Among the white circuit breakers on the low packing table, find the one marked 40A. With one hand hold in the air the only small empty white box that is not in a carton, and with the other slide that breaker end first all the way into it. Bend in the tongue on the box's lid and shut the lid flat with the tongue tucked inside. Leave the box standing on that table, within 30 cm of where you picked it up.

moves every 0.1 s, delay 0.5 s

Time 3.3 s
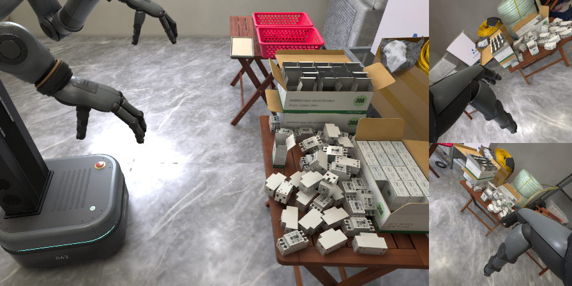C542 R450598370499600500599501516096t517487622i529606624m506607625r482607621e342549335 L456595478500600500401500485096t517513622i529394623m506393625r482393621e368595513

hold
R500501500 L500501500
R500503500e500504500 L500504500e500504500
R500507500e500508500 L500507500e500508500
R500510500e500511500 L500511500e500511500
R500514500e500514500 L500514500e500514500
R500517500e500518500 L500517500e500518500
R500520500e500520500 L500520500e500520500
R500523500e500521500 L500523500e498521501
R500525500e500521500 L500525500e497521501
R500523500e500521500 L500523500e498521501
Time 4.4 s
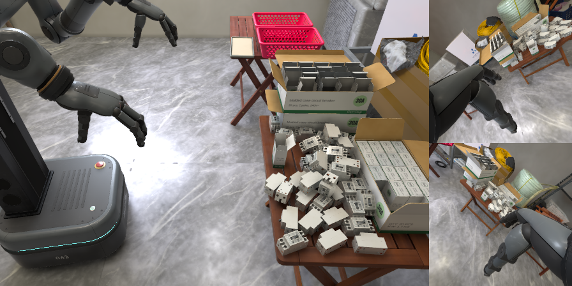C542 R450601370499600500599501516096t517487622i529606624m506607625r482607621e342554335 L456598478500600500401500485096t517513622i529394623m506393625r482393621e368599513

R500522500e500521500 L500522500e499521500
R500521501e500521500 L500520500e500521500
R500520501e500521500 L500520500e500521500
R500520500e500521500 L500520500e500521500
R500521500e500521500 L500521500e500521500
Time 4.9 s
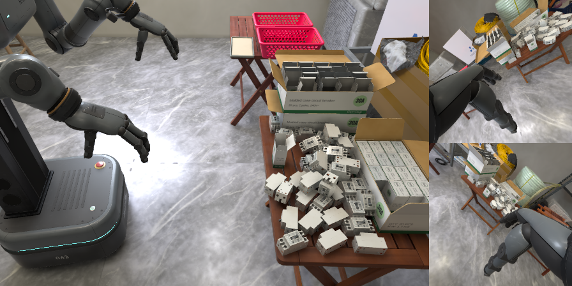C542 R450614370499600500599501516096t517487622i529606624m506607625r482607621e342565335 L456611478500600500401500485096t517513622i529394623m506393625r482393621e367610513

R500520500e500521500 L500520500e500521500
R500520500e500521500 L500520500e500521500
R500519500e500520500 L500519500e500521500
R500521500e500520500 L500521500e499520500
R500521500e500520500 L500521500e499520501
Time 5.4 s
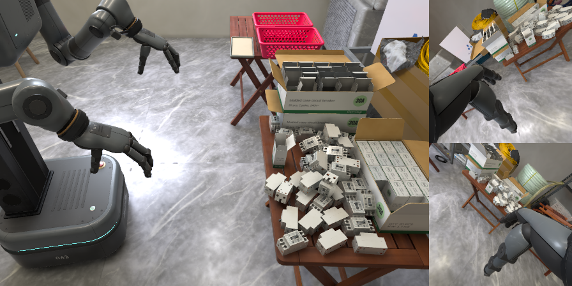C542 R450625370499600500599501516096t517487622i529606624m506607625r482607621e342577335 L456622478500600500401500485096t517513622i529394623m506393625r482393621e367622513

R500520500e500520500 L500520501e500520501
R500519500e500520500 L500519501e501520500
R500519500e500520500 L500519500e500520500
R500519500e500520500 L500519500e500520500
R500519500e500520500 L500519500e500520500
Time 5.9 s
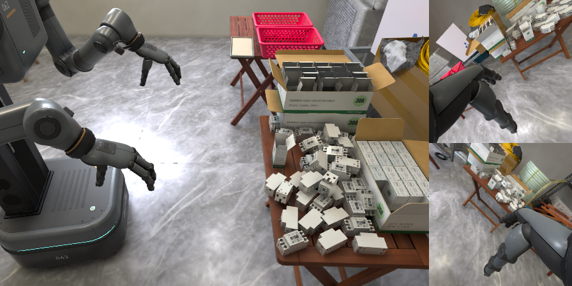C542 R450637370499600500599501516096t517487622i529606624m506607625r482607621e342588335 L456634478500600500401500485096t517513622i529394623m506393625r482393621e367633513

R500519500e500520500 L500519500e500520500
R500519501e500519500 L500519500e500520500
R500520501e500520500 L500520500e500520500
R499520500e500520500 L500520500e500520500
R500520499e499520500 L499521500e499520500
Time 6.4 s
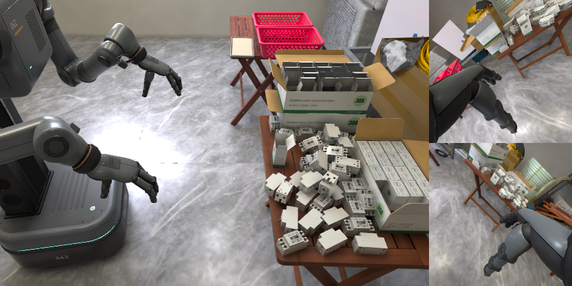C542 R450648370499600500599501516096t517487622i529606624m506607625r482607621e342599335 L456644478500600500401500485096t517513622i529394623m506393625r482393621e367644514

R500519500e500520500 L499519500e500520500
R500520500e500520500 L500519500e501520500
R500520500e500520500 L501520500e501520500
R500520500e500520500 L500520500e500520500
R500520500e500520500 L500520500e499520500
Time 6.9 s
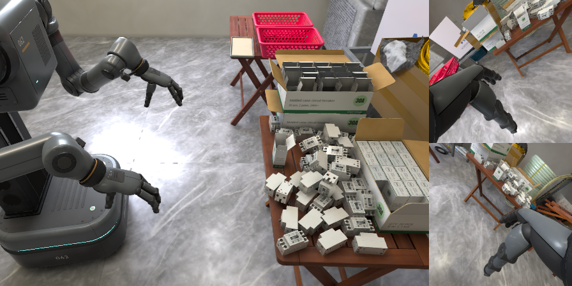C542 R450658370499600500599501516096t517487622i529606624m506607625r482607621e342610335 L456655478500600500401500485096t517513622i529394623m506393625r482393621e367655513

R500519500e500520500 L500520500e500520500
R500520500e500520500 L500520500e500520500
R500519501e500519500 L500519500e500520500
R500519500e500519500 L500519500e500520500
R500520500e500520500 L500520500e500520500
